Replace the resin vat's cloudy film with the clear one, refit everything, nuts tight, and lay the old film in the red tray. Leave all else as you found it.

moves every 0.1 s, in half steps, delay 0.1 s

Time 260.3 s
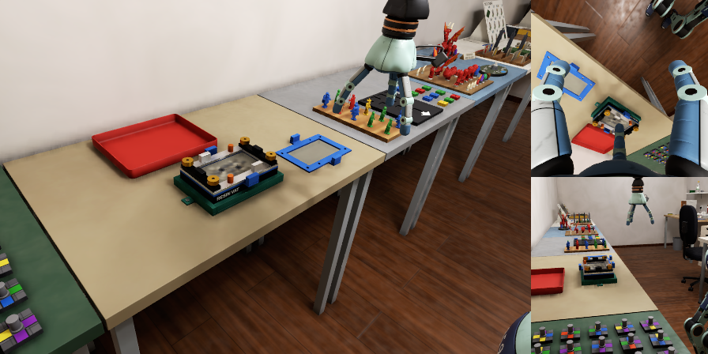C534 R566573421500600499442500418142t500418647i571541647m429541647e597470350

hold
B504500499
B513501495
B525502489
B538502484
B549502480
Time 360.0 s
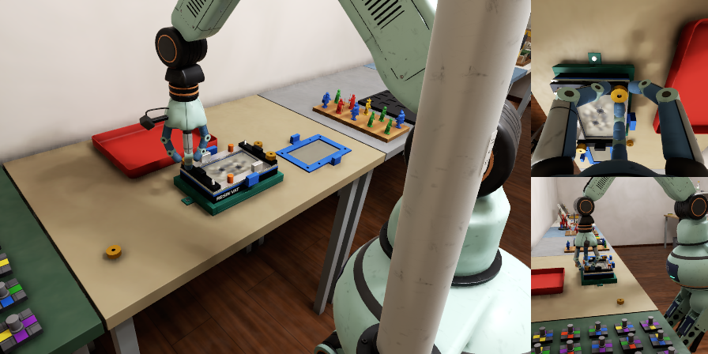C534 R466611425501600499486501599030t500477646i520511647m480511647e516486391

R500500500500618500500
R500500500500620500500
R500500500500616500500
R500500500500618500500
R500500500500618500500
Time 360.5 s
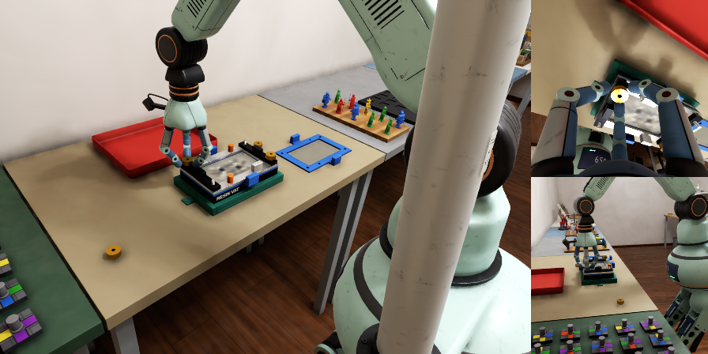C534 R466611425501600499583500556030t500477646i520511647m480511647e516486391

R500500500500618500500
R500500500500608500500
R500500500500568500500
hold
hold
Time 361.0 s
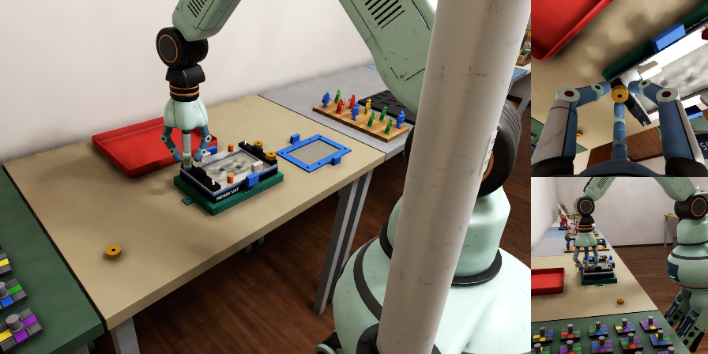C534 R466611426500600499593499464030t500477646i520511647m480511647e516486391

hold
Rt500504500i495498500m504498500
R500502500501498499500
R500502500501496499500t500504500i495497500m504498500
R500500500500496500500t500504501m504498500
Rt500499500i498499499m501500500
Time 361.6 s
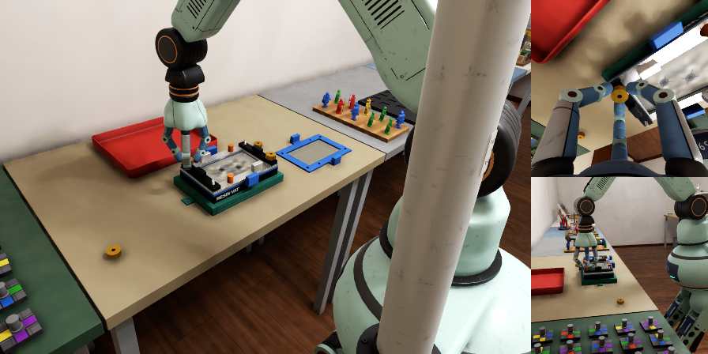C534 R466612426501600500593499464023t500480646i517510647m483510647e516486391

R500500500500490500500t500504498i493496496m506497497
R500502500500448500500t500507496i489493494m510494494
R500500500500406500500m510495495
R500500500500386500500t500507497
R500500500500382500500t500508496i489493494m512495494
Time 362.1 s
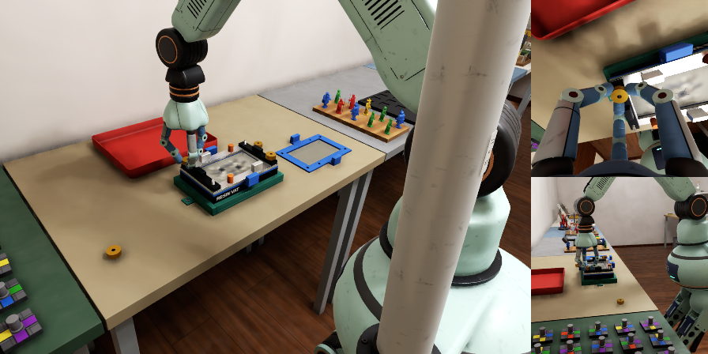C534 R466612426501600500600499502020t500481646i515509646m484508646e516486391

R500498500500382500500t500509496i488492494m513494494
R500498500500382500500i487491493m514494493
R500500500500384500500
R500498500500384500500t500509496i487492493
R500498500500382500500
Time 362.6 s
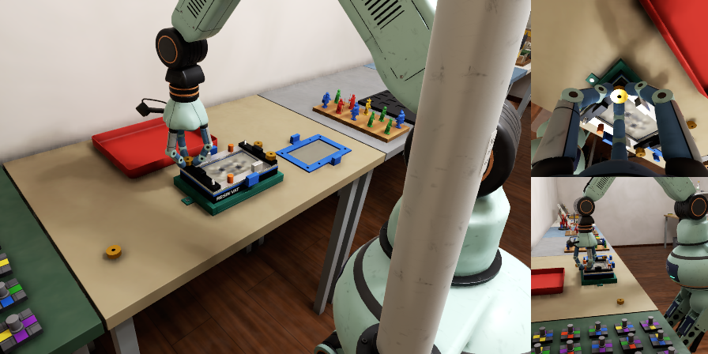C534 R466612426501600500542500591020t500482646i515509646m484508646e516486391

R500500500500382500500
R500498500500382500500
R500498500500382500500
R500500500500382500500
R500498500500382500500
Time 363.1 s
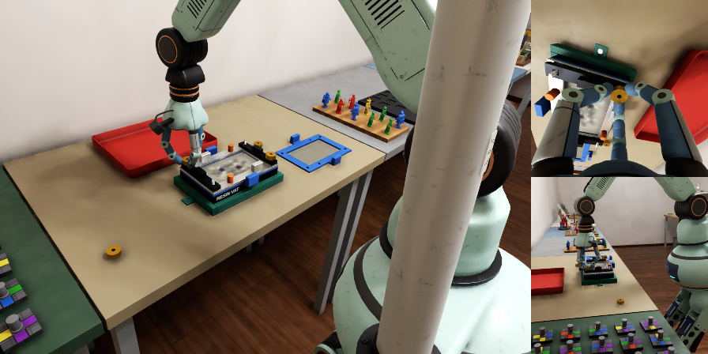C534 R466612425500600500437501578020t500482646i515509646m484508646e516486391

R500498500500382500500
R500498500500382500500
R500498500500384500500
R500498500500384500500
R500498500500384500500
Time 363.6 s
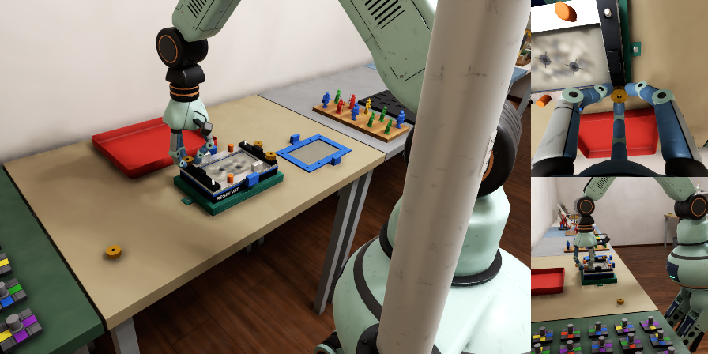C534 R466612425501600499403500477020t500482646i515509646m484508646e516486391

R500498500500384500500
R500498500500382500500
R500498500501384501500
R500498500501384501500
R500498500500384500500
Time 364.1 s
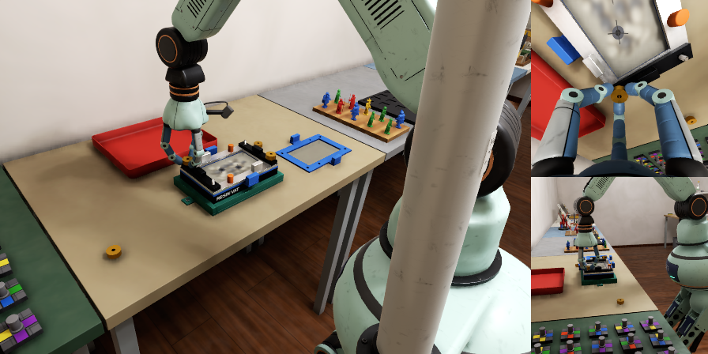C534 R466612425501600499478499402020t500482646i515509646m484508646e516486391

R500498500500384500500
R500498500500392500500
R499498499500432500500
R499498499501476501500
hold
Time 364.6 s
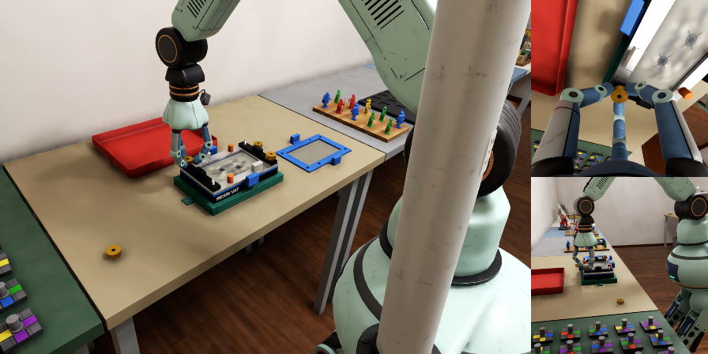C534 R466611426501600499567499426020t500482646i515509646m484508646e516486391

hold
R500498500500502500500t500507497i491494495m510496495
R500498500500512500500t500502499i497498499m504498499
R500498500500552500500t500499500i501501500m499500500
R500498500499594499500t500497500i502502500m497501500
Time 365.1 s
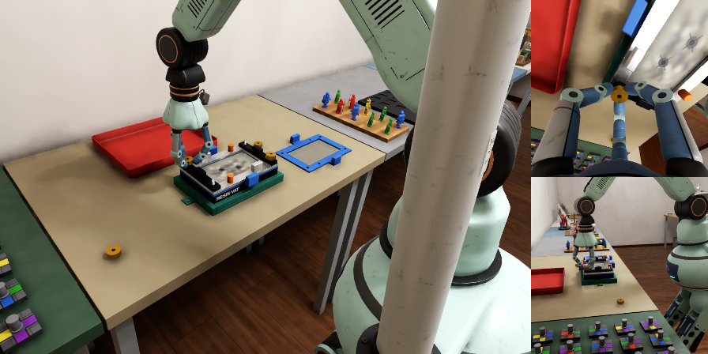C534 R466611426500600500565500424021t500481646i516509647m484509646e516486391

R500498500499612499500t500497500i502502500
R500500500500616500500
R500500500500618500500t500499500m499500500
R500500500500618500500i502501500m498501500
R500500500500620500500
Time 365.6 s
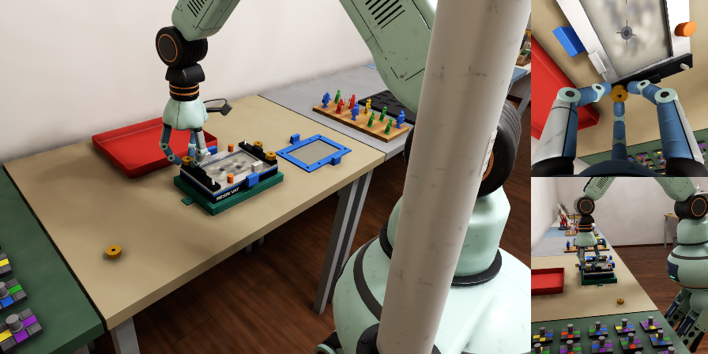C534 R466611425501600499471500404027t500478646i519511647m482510646e516486391

R500502500500618500500t500499501m499501500
R500500500499616499500
R500500500499618499500m500501500
R500500500500618500500
R500500500500618500500
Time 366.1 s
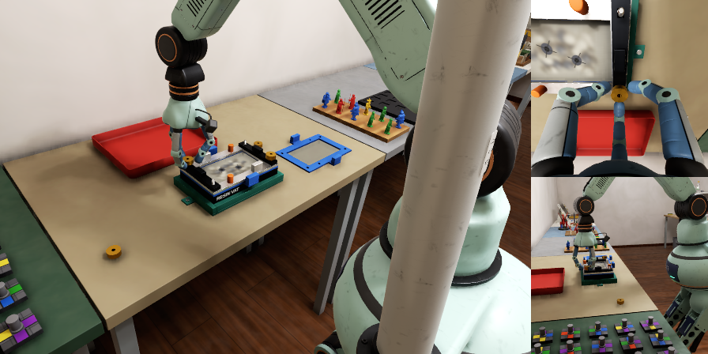C534 R466611426501600499401501485030t500477647i520511647m480511646e516486391

R500500500500616500500
R500500500500618500500
R500500500500616500500
R500500500500616500500
R500500500500616500500
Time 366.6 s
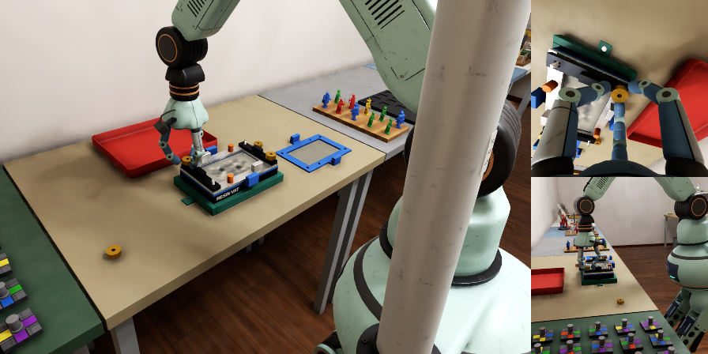C534 R466611426501600499445501583031t500477647i520511647m480512646e516486391

R500500500500618500500
R500500500500618500500
R500500500500618500500
R500500500500616500500
R500500500500616500500
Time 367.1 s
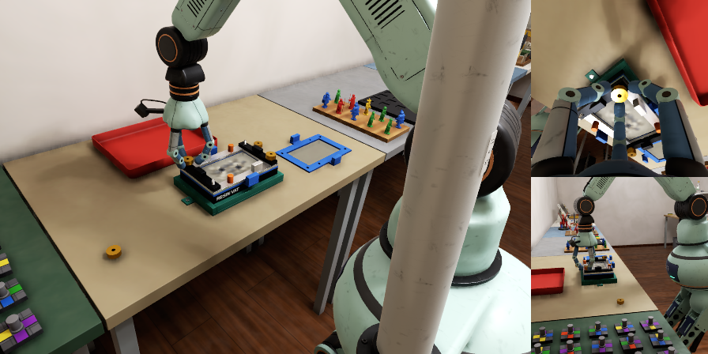C534 R466611426501600499551500586031t500477647i520511647m480512646e516486391

R500500500500620500500
R500500500500618500500
R500500500500616500500
R500500500500608500500
R500500500500570500500
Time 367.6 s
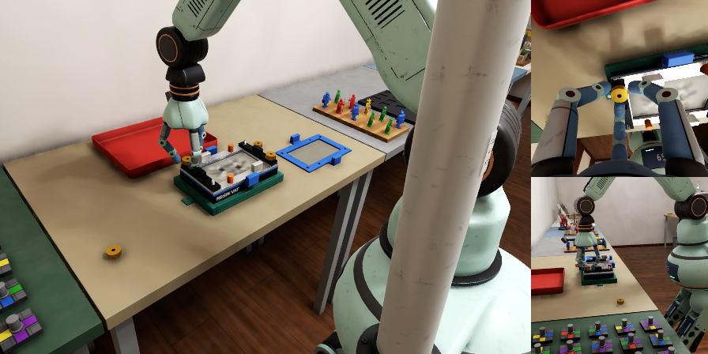C534 R466611426500600499600500493031t500477647i520511647m480512646e516486391

hold
R500500500500504500500
hold
hold
R499500499500498500500t500506500i495497500m504498500
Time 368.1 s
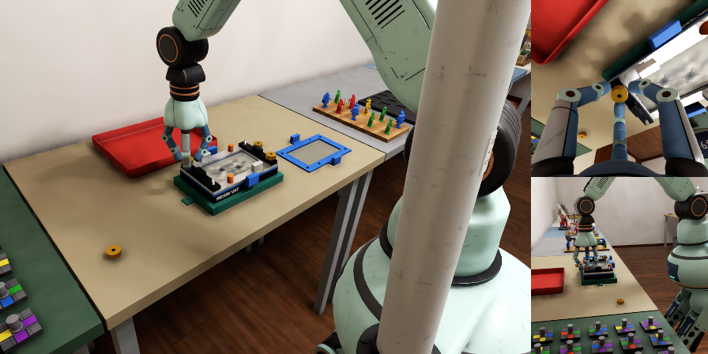C534 R466611426500600499593500462031t500477647i520511647m480512646e516486391

R499500499501496499500
R500502500501496499500t500506500i495497500m504498500
R500502500500496500500t500501499i499500499m504497500
Rt500502499i497499499m500499500
R500500500500490500500t500506497i492495496m505497497
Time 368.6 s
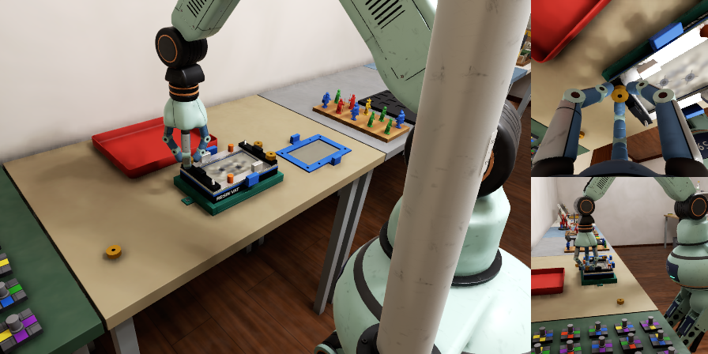C534 R466611425501600500594499465023t500481647i518510647m484509647e516486391

R500500500500448500500t500510496i488493494m509495495
R500500500500404500500m510495495
R500500500500386500500i489492494m510495495
R500500500500386500500t500510496i488491494m512494494
R500500500500382500500t500511495i487490493m513493493
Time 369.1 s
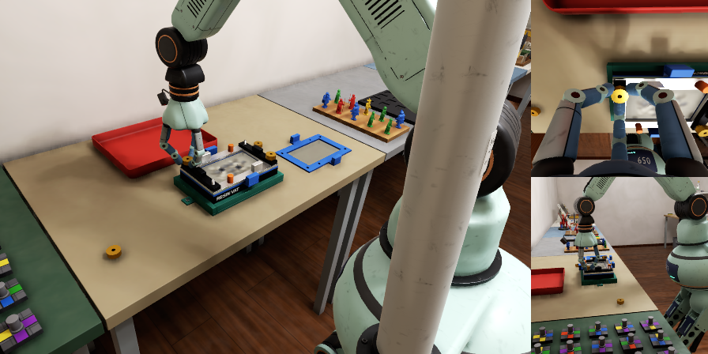C534 R466611426501600500594500535020t500483646i516510646m484509646e516486391

R500500500500384500500i486490493m514493493
R500498500500384500500
R500498500500382500500i487491493
R500500500500384500500t500512495
R500500500500384500500
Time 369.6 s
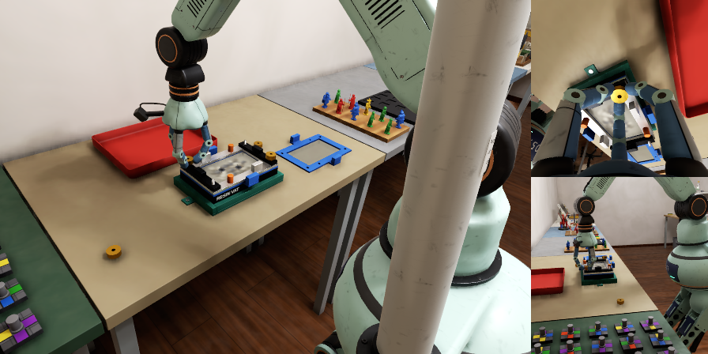C534 R466611425501600500509500600020t500483647i515509647m484509646e516486391

R500500500500384500500
R500500500500382500500
R500500500500382500500
R499500501500382500500
R499498501500382500500
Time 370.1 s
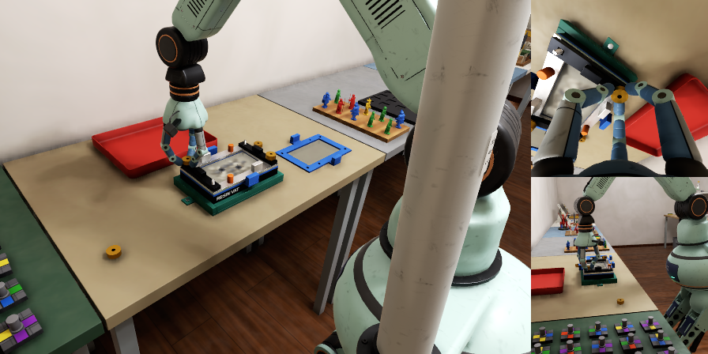C534 R466611425501600499415501552020t500483647i515509647m484509646e516486391

R499498501500384500500
R499500501500384500500
R499500501500382500500
R499500501500382500500
R497500500500384500500
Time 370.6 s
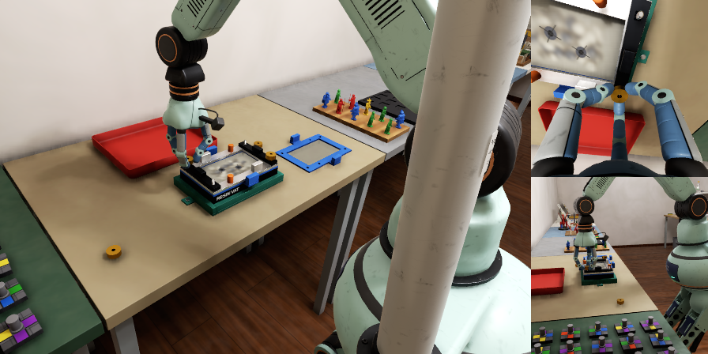C534 R466611426501600499416500446020t500483647i516509647m484509646e516486391

R499498499501384501500
R499498499501382501500
R499500499500380500500
R499500499500384500500
R499498499500382500500
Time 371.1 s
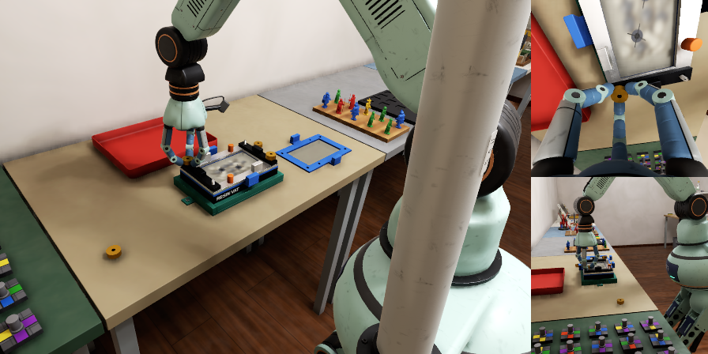C534 R466611426501600499511499401020t500483647i516509647m484509646e516486391

R499498499500390500500
R499500499500434500500
R500500500500476500500
hold
Rt500510495i489492494m512495494
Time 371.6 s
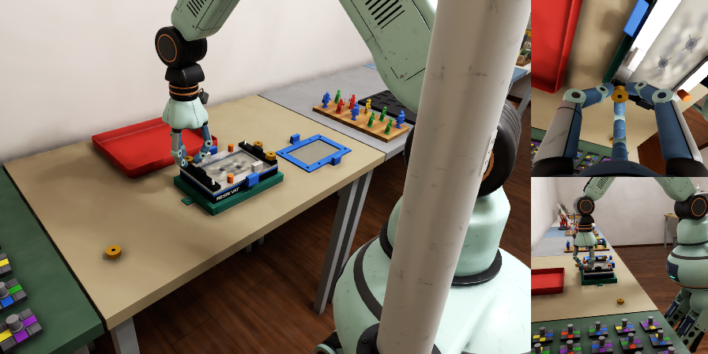C534 R466611426501600500568499427020t500483647i516509647m484509646e516486391

Rt500506498i493495497m508497497
R499498499t500502499i497498499m503499499
R499498499500510500500t500499500i501500500m499500500
R500500500500546500500t500497500i502501500m497501500
R500500500500584500500t500495499i503502499m496502499
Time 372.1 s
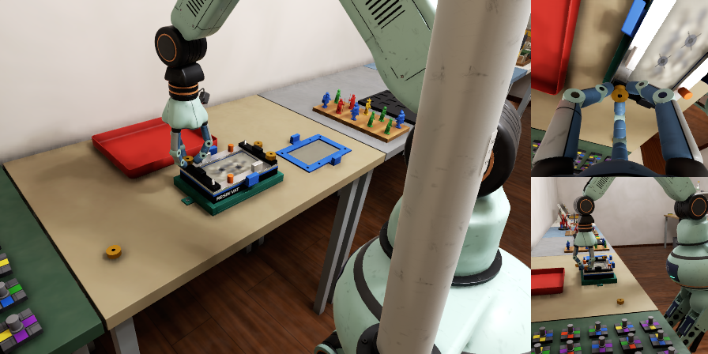C534 R466611426501600500562499422023t500481647i518509648m483510647e516486391

R500500500500602500500t500496500m496502500
R500500500500606500500t500497500m498501500
R500500500500608500500
R500500500500604500500
R500500500500606500500
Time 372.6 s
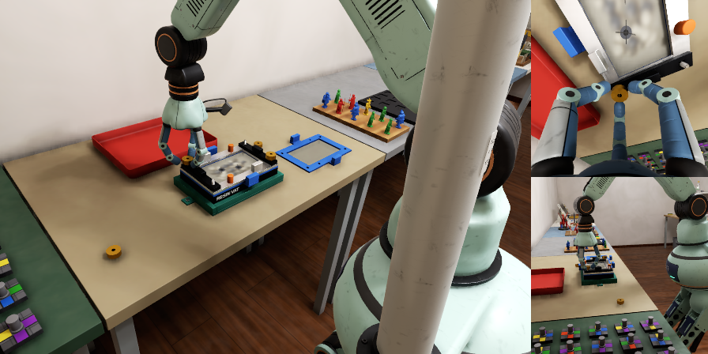C534 R466611426501600500471500404031t500476647i520511647m480512646e516486391

R500500500500608500500
R500500500500604500500
R500500500500606500500
R500500500499606501500
R500500500499606501500
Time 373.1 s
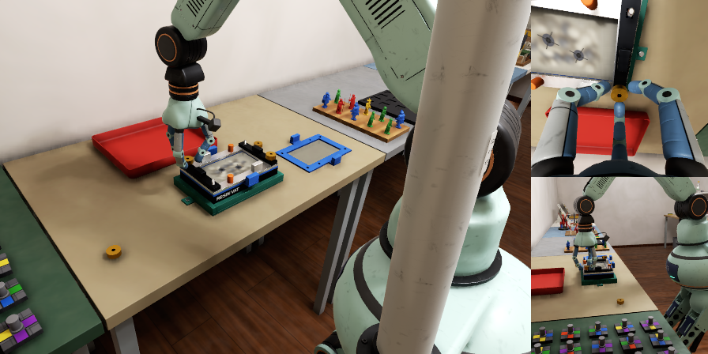C534 R466611425501600500403501475031t500476647i520511647m480512646e516486391

R500500500500604500500
R500500500500606500500
R500500500500608500500
R500500500499606499500
R500500500500604500500
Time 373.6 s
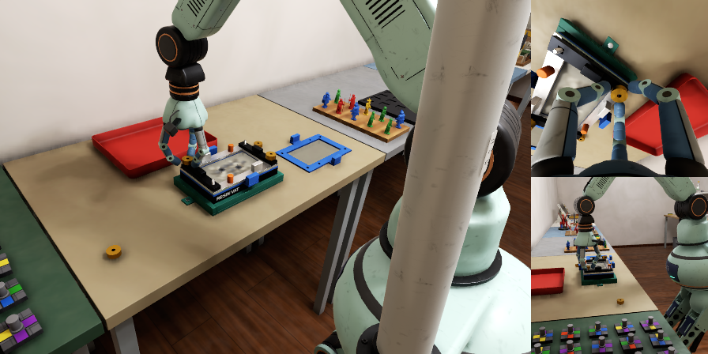C534 R466611426501600499427501569031t500476647i520511647m480512646e516486391

R500500500500606500500
R500500500500606500500
R500500500500598500500
R500500500500560500500
hold
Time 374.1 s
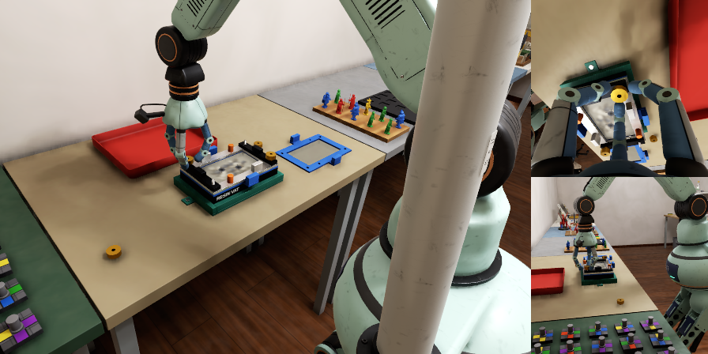C534 R466611426501600499512500599031t500476647i520511647m480512646e516486391

hold
hold
Rt500506500i496498500m504498500
R501500499500498500500
R501500499500496500500t500506500i496498500m504498500
Rt500506500i495498500m504498500
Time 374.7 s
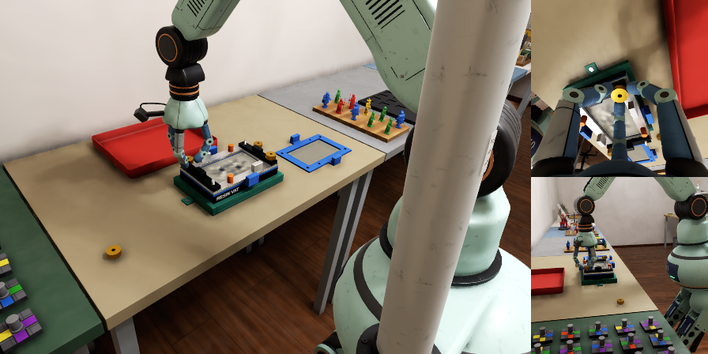C534 R466611425501600499515500599024t500481647i518510647m483510646e516486391

R500502500500496500500t500502499i498499499m501499500
R500502500500490500500t500505497i493496496m506496497
R500502500500454500500t500509495i488493494m511493494
R500500500500414500500t500511494i486491492m514492492
R500500500500396500500t500511495i487491493m513493493
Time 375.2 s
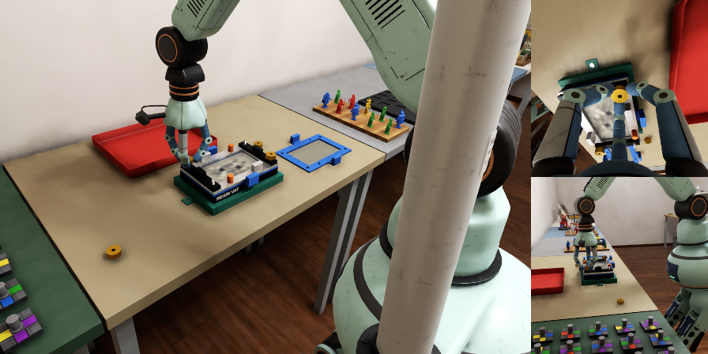C534 R466611425501600500490501599020t500483646i516510646m484509646e516486391

R500500500500394500500i488491493
R500498500500392500500
R500498500500392500500
R500500500500394500500
R500498500500394500500
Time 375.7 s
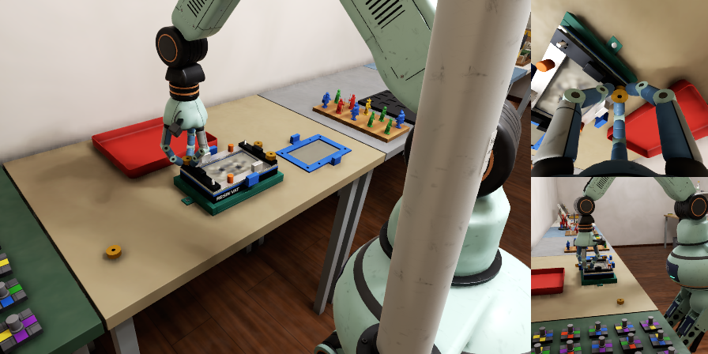C534 R466611425501600499410501544020t500483646i516510646m484509646e516486391

R500498500500394500500
R500500500500394500500
R499498499500394500500m514494493
R499498499500394500500
R499500499500394500500
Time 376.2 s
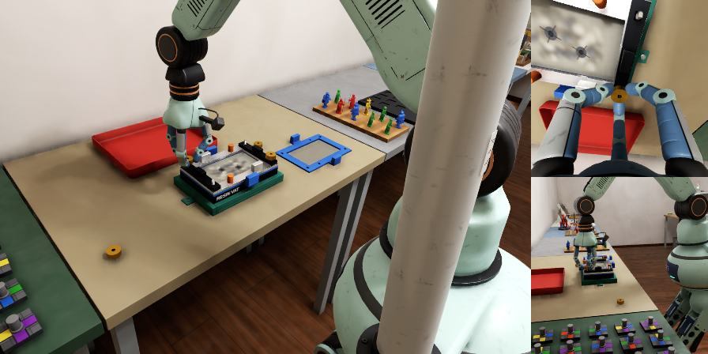C534 R466611425501600499415500447020t500483646i516509646m484509646e516486391

R500500500500392500500
R500500500500392500500
R500498500500400500500
R499494499500438500500
R499490499
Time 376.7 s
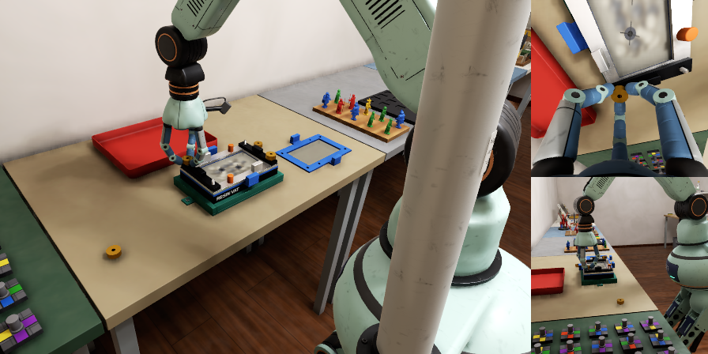C534 R466611426501600499493499400020t500483646i516509646m485510646e516486391

hold
R500498500500500500500
hold
Rm512492494
hold
